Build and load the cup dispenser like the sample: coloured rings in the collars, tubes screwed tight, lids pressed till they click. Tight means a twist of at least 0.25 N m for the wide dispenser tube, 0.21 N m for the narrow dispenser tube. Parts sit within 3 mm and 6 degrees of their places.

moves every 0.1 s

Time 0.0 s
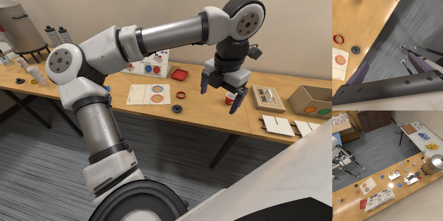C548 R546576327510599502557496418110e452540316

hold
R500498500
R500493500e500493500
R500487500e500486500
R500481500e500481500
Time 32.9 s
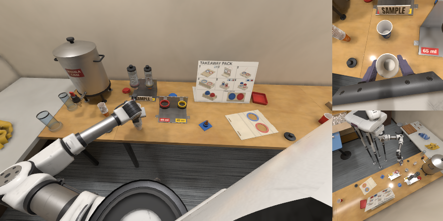C548 R459647371485583553596500527053e409594270

R518462506500505500500
R529456509500508500500
R537453512500510500500
R543455514500511500500
R546461515500512500500
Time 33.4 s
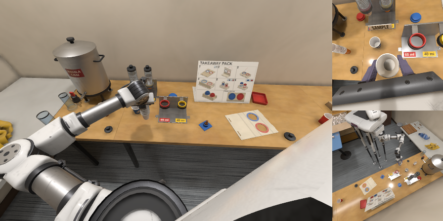C548 R475624376493583555599500513053e412583283

R544470514500512500500
R538478512500510500500
R528485509500507500500
R518491506500505500500
R509496503
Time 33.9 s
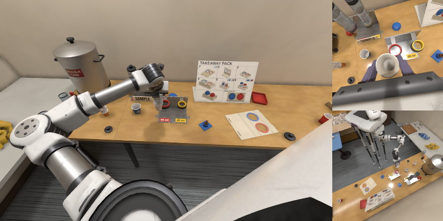C548 R493613382502584555600500496053e419576296

hold
R500500500
hold
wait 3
R504500508
R509501519
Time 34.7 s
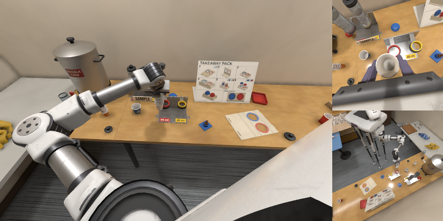C548 R494613383502583555600500496053e421576297

R514501530
R516503535
R513510528
R508519517
R503525507501500500500
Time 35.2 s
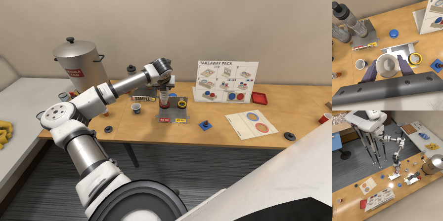C548 R501618397502584555600500496053e429578308

R501527502
R500523500
R500516500
R500511500
R500509499
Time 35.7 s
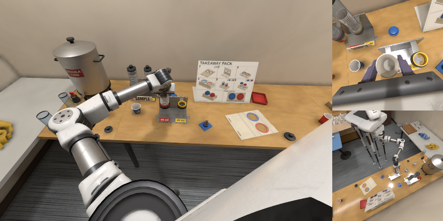C548 R501628398502583555600500495053e429583308

hold
hold
hold
R500500500500500500516
hold
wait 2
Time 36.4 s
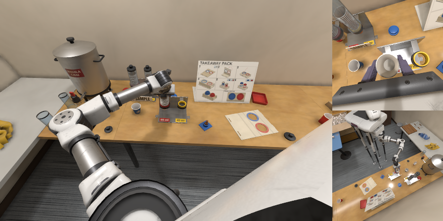C548 R501630398502583555600500496057e429584308

hold
hold
hold
hold
R500491500
R499482500
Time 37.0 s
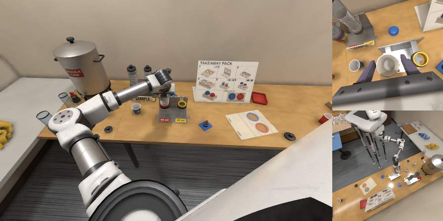C548 R501627398502583555600500496069e429583308

R490473500500498500500
R478469500500496500500
R461472500501493500500
R446478500501490500500
R439483501501489500500
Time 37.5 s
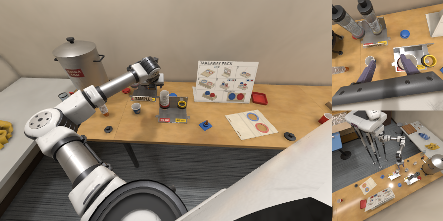C548 R482613398496583556600500508069e423577301

R438486501502488500500
R437490501502488500500
R436494500501489501500
R436499500501489501500
R437504500502489501500
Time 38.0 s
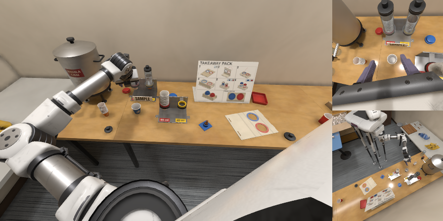C548 R448610398483581556596500529069e415575288

R438510500501489501500
R439515499501489500500
R443524498501490500500
R446532497501492501500
R451537497501493501500
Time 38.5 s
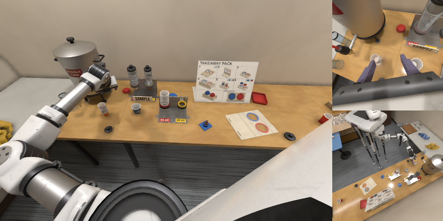C548 R417622398473580554589500545069e410582279

R455538497501493501500
R462535497501494501500
R469529497501495501500
R478520498501496500500
R486513499
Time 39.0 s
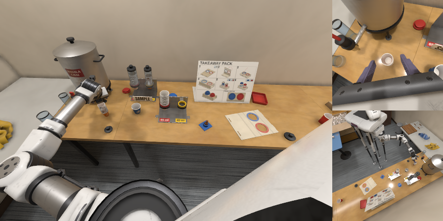C548 R400638396468579552585500553069e410591275

R493506499
hold
hold
hold
hold
R498507502500499501500
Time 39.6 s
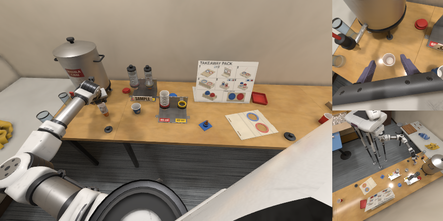C548 R398639396467579552585500553069e410592275

R497514504
R496521506
R496524507
R496525507
R496524507
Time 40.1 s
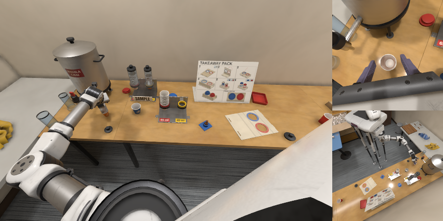C548 R396651400467579552584500554069e412597278

R496520506
R497514504
R498508501
hold
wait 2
R500499500500500500472
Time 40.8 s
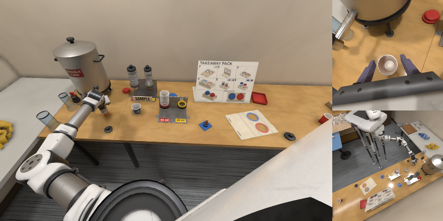C548 R395656401466579552584500554069e414600280

hold
hold
hold
hold
hold
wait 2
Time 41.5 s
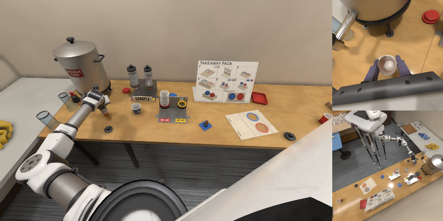C548 R395656401466579552584500554045e414600280

R500491500
R503482498
R513477489500501500500
R526477478500502500500
R537479468500504500500
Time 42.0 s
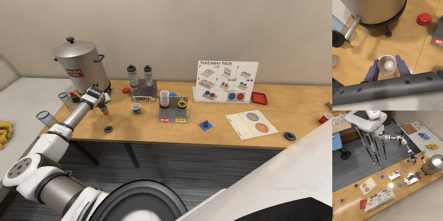C548 R401647396467578552585500553045e411596275

R545482461499505500500e488491466
R549484458499505499500e490491468
R549484458499505499500
R549483458499505499500
R549483458500505500500
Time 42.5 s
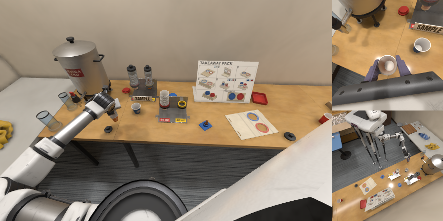C548 R426637375472579555589500545045e406592259

R549483458500505500500
R550484459499505499500
R554485465499507499500
R558485475499510500500
R562488492499514500500
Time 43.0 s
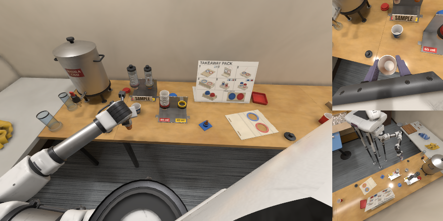C548 R453628355479579558594501533045e405590254

R565492507500517499500e507492543
R567495513500518499500
R568495513500518500500
R566494517500518500500
R562493524500517499500
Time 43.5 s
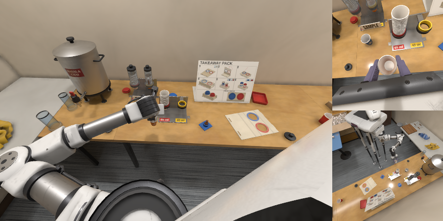C548 R489625361498579561600501502045e411587280

R556490532500514499500
R550487538501512500500
R542487537501510500500
R534488531501508500500
R524492522500505499500
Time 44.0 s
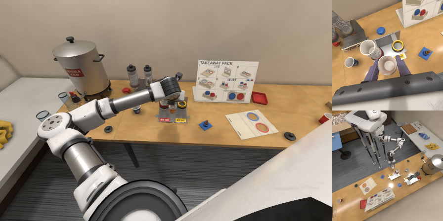C548 R515619379512579560598501480045e426583305

R515495515500503499500
R507497508
hold
hold
hold
hold
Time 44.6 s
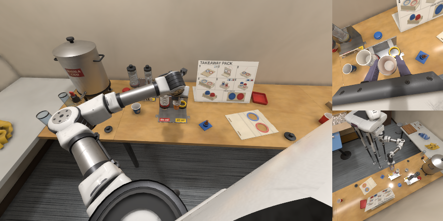C548 R519617383514579560597500478045e430582308

hold
hold
R505501507
R511501515
R518501525
R521502530
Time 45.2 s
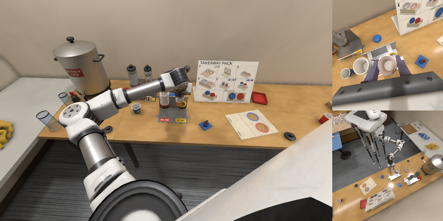C548 R525618390514579559598500478045e435582313

R518509525501501500500
R512516517
R506522508
R502525502
R500520500
